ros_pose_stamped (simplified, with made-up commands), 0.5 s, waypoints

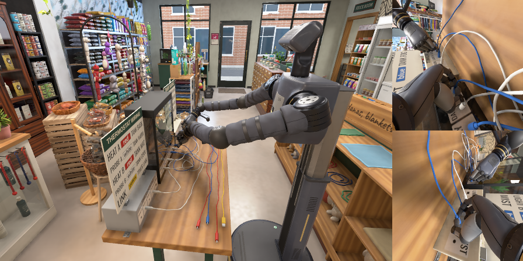R 630 -391 925, 67 0 -75, 0 100 0, 1, tips 19 35 106, 19 57 108, 7 45 63, -10 43 56, -22 42 51. L 629 -165 923, 66 11 -74, 0 99 15, 0, tips 19 -37 104, 19 -56 108, 6 -45 63, -10 -42 56, -22 -42 51. Base. Camera 388 901 1526, 10 -91 -41, -99 -11 0
right_pose: {position: {x: 0.6303, y: -0.3912, z: 0.9251}, orientation: {x: 0.002, y: 0.934, z: 0.001, w: 0.357}}
right_gripper: {position: 0.0011}
right_thumb: {thumb_x: 0.0193, thumb_y: 0.0352, thumb_z: 0.1061}
right_index: {index_x: 0.0187, index_y: 0.0575, index_z: 0.1079}
right_middle: {middle_x: 0.0067, middle_y: 0.0451, middle_z: 0.0625}
right_ring: {ring_x: -0.0101, ring_y: 0.0426, ring_z: 0.0558}
right_little: {little_x: -0.0219, little_y: 0.0422, little_z: 0.0508}
left_pose: {position: {x: 0.6289, y: -0.1655, z: 0.9233}, orientation: {x: 0.028, y: 0.932, z: 0.071, w: 0.354}}
left_gripper: {position: 0.0000}
left_thumb: {thumb_x: 0.0189, thumb_y: -0.0370, thumb_z: 0.1042}
left_index: {index_x: 0.0188, index_y: -0.0564, index_z: 0.1075}
left_middle: {middle_x: 0.0064, middle_y: -0.0447, middle_z: 0.0628}
left_ring: {ring_x: -0.0102, ring_y: -0.0421, ring_z: 0.0560}
left_little: {little_x: -0.0220, little_y: -0.0417, little_z: 0.0507}
base: {forward: 0.0000, left: 0.0000, turn_left: 0.000}

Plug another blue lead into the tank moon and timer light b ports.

right_pose: {position: {x: 0.6309, y: -0.3905, z: 0.9244}, orientation: {x: 0.002, y: 0.934, z: 0.001, w: 0.357}}
right_gripper: {position: 0.0067}
right_thumb: {thumb_x: 0.0196, thumb_y: 0.0310, thumb_z: 0.1070}
right_index: {index_x: 0.0187, index_y: 0.0625, index_z: 0.1079}
right_middle: {middle_x: 0.0067, middle_y: 0.0441, middle_z: 0.0644}
right_ring: {ring_x: -0.0100, ring_y: 0.0415, ring_z: 0.0581}
right_little: {little_x: -0.0219, little_y: 0.0412, little_z: 0.0518}
left_pose: {position: {x: 0.6288, y: -0.1651, z: 0.9224}, orientation: {x: 0.025, y: 0.932, z: 0.068, w: 0.354}}
left_gripper: {position: 0.0051}
left_thumb: {thumb_x: 0.0192, thumb_y: -0.0326, thumb_z: 0.1066}
left_index: {index_x: 0.0190, index_y: -0.0600, index_z: 0.1077}
left_middle: {middle_x: 0.0064, middle_y: -0.0447, middle_z: 0.0627}
left_ring: {ring_x: -0.0093, ring_y: -0.0411, ring_z: 0.0570}
left_little: {little_x: -0.0219, little_y: -0.0416, little_z: 0.0517}
base: {forward: 0.0003, left: 0.0000, turn_left: 0.001}
